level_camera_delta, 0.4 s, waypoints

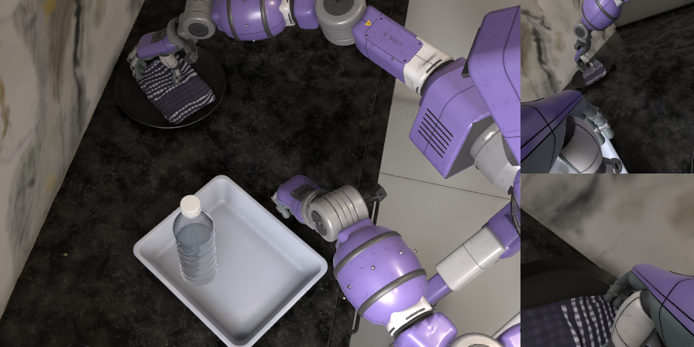R -212 1238 1037, -2 100 1, -98 -2 18, 67, tips 15 5 124, 21 87 125, 4 88 125, -13 86 121. L 100 1125 623, 8 100 6, 58 0 -81, 28, tips 15 -25 124, 21 -68 126, 4 -68 126, -13 -69 121. Camera 1259, 1 85 53, 100 -2 0

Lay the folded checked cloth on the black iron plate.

R500502500500500500486t501512500i500493500m500497500r500496500 L500500500t500500500
